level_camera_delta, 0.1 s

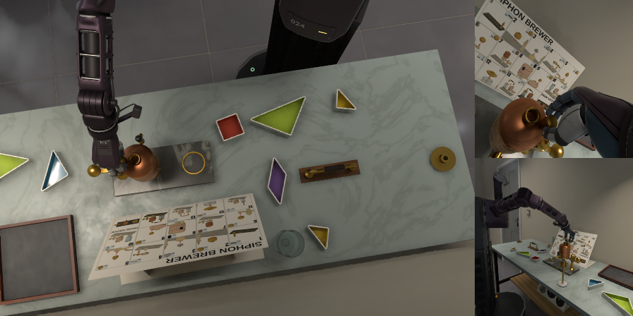R -288 1038 179, 0 100 0, -3 0 -100, 18, tips 12 23 104, 22 52 105, 5 55 105, -9 36 47, -19 35 42. Base. Camera 1266, 0 98 18, 100 0 0

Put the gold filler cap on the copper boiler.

R499501500500500500509t500495500i500507500m500506500r500499504l500500501 B500500500
